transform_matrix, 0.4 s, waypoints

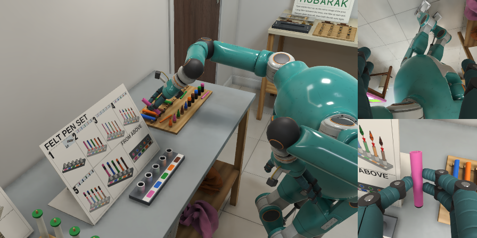R 602 -178 175, 64 -23 -73, -31 -95 3, 10, tips 0 -14 145, 12 13 146, -12 13 146. L 248 320 210, -34 -24 -91, 60 -80 -1, 126, tips 0 75 145, 12 -74 147, -12 -74 147. Base. Camera 628 976 888, -9 -82 -56, -99 11 0
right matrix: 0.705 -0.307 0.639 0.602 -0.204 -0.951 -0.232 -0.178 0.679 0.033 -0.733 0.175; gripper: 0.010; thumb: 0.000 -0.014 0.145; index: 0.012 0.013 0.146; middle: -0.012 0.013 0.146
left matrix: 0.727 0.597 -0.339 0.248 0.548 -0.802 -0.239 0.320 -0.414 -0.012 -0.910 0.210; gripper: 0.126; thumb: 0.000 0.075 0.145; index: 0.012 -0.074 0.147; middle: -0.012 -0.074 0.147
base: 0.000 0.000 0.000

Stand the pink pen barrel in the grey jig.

right matrix: 0.374 -0.157 0.914 0.624 -0.042 -0.987 -0.153 -0.036 0.927 0.019 -0.376 0.154; gripper: 0.000; thumb: 0.000 0.003 0.137; index: 0.012 0.000 0.141; middle: -0.012 0.000 0.141
left matrix: 0.727 0.598 -0.339 0.248 0.548 -0.802 -0.240 0.320 -0.415 -0.011 -0.910 0.210
